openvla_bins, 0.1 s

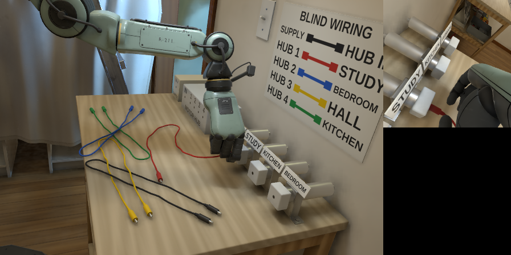R 84 64 843, -10 75 65, 22 66 -72, 12, tips 22 35 129, 23 78 131, 8 54 85, -14 48 76. Base. Camera 1315, 11 -89 -44

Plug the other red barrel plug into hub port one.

120 125 124 132 135 126 21 128 128 128 128 127 128 128 128 128 128 128 128 128 128 128
